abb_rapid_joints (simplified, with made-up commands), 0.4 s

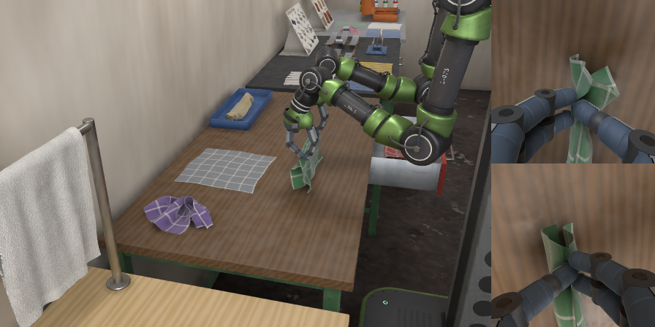R joints -14 -2 116 -9 -86 -164, 450 -143 958, -19 0 -98, -98 7 19, 0, tips 0 -5 145, 12 5 146, -12 5 147. L joints -24 1 112 -11 -87 -158, 450 67 957, -20 0 -98, 98 0 -20, 0, tips 0 8 145, 12 -5 146, -12 -5 146. Torso joints 724. Base. Camera 223 1368 1585, 27 -85 -45, -96 -29 -3
T_ROB_R: MoveAbsJ [-13.6,-2.4,115.9,-9.0,-85.7,-164.0], v10, fine, tool0;
T_ROB_R: g_MoveTo 0.0;
T_ROB_R: Set_thumb [0.0,-5.1,145.1];
T_ROB_R: Set_index [11.5,5.1,146.1];
T_ROB_R: Set_middle [-11.5,5.2,146.9];
T_ROB_L: MoveAbsJ [-24.2,1.2,111.8,-11.3,-86.5,-157.9], v10, fine, tool0;
T_ROB_L: g_MoveTo 0.0;
T_ROB_L: Set_thumb [0.0,8.5,145.0];
T_ROB_L: Set_index [11.5,-5.4,146.3];
T_ROB_L: Set_middle [-11.5,-5.1,146.3];
Set_torso [723.6];
Set_base [0.0,0.0,0.0];

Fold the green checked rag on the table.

T_ROB_R: MoveAbsJ [-11.2,6.8,98.6,-6.6,-85.6,-165.7], v200, fine, tool0;
T_ROB_R: Set_thumb [0.0,10.6,136.9];
T_ROB_R: Set_index [11.5,-6.2,140.9];
T_ROB_R: Set_middle [-11.5,-7.6,140.7];
T_ROB_L: MoveAbsJ [-20.3,9.7,94.9,-7.2,-84.7,-160.4], v200, fine, tool0;
T_ROB_L: Set_thumb [0.0,-6.4,137.9];
T_ROB_L: Set_index [11.5,6.4,140.7];
T_ROB_L: Set_middle [-11.5,6.5,140.9];
Set_base [0.0,-0.1,0.0];
